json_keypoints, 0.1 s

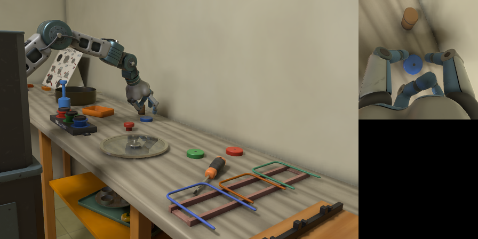R 258 -696 52, 20 -51 -84, -93 -37 0, 67, tips 0 -43 158, 33 0 157, 0 43 158, 24 0 98. Base. Camera -947 62 370, 76 -60 -24, -61 -79 4
{"arm": {"points": [234.1, -634.7, 152.7, 298.6, -680.1, 52.3, 217.7, -711.9, 52.4], "thumb": [0.0, -42.9, 157.8], "index": [32.9, 0.0, 157.4], "middle": [0.0, 43.0, 157.5], "ring": [23.6, 0.0, 98.3]}, "base": [0.0, 0.0, 0.000]}

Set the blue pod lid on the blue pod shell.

{"arm": {"points": [234.3, -633.9, 144.0, 298.8, -680.4, 44.1, 217.5, -712.0, 44.4], "index": [32.9, 0.0, 157.9], "middle": [0.0, 42.3, 158.0], "ring": [23.5, 0.0, 98.3]}}
